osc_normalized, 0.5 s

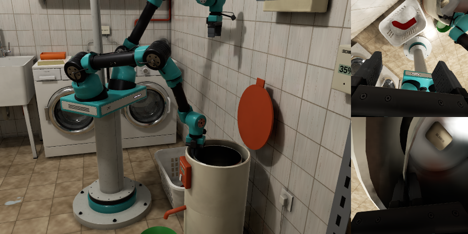R 645 -74 581, 0 1 -100, 99 14 0, 6. L 595 267 1173, 0 0 -100, 0 -100 0, 94. Camera 1197 -1411 1302, -42 84 -34, 89 45 1

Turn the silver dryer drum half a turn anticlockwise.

[0.098, -0.251, 0.000, -0.003, -0.001, 0.566, 0.91, 0.000, 0.000, 0.000, 0.000, 0.000, 0.000, -1.00]
